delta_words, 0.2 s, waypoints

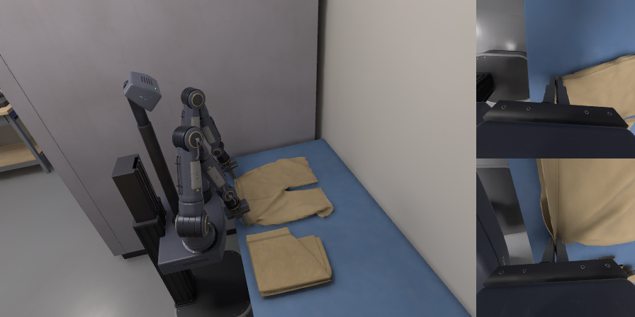R -115 1023 892, 25 97 4, 95 -26 16, 4. L -172 1021 1237, 25 97 4, 96 -25 16, 4. Base. Camera 1049, -8 58 81, 99 14 0

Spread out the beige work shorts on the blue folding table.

R left 3 down 1 near 1 tipleft 1 open 2 L left 3 down 2 near 1 tipaway 0 open 1 B500500500
